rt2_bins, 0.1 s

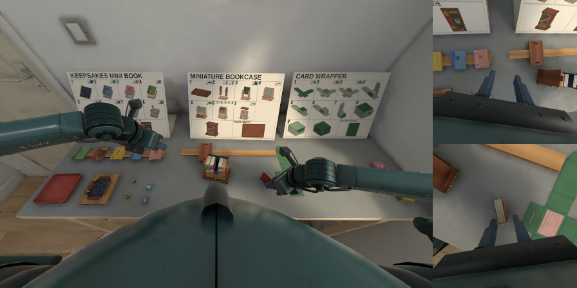R 346 -210 33, 32 21 -93, 56 -83 1, 34. L 424 205 158, 43 -13 -89, -29 -96 0, 40. Base. Head 0 50. Camera 107 0 541, 65 0 -76, 0 -100 0

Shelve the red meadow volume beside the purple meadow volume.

0 128 128 128 128 128 128 229 128 128 128 128 128 128 162 128 128 128 128 128
